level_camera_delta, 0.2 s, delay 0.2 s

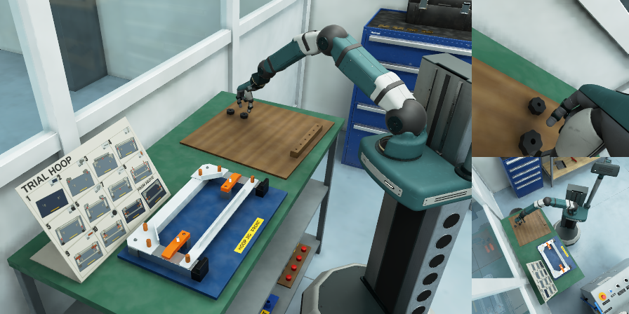R 43 864 1695, 0 100 0, -62 0 78, 26, tips 15 18 124, 15 75 125, 6 43 74. Base. Camera 1746, 0 55 83, 100 -1 0

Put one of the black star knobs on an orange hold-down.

R497517500500500500499t500500500i500500500m500500500 B500500500
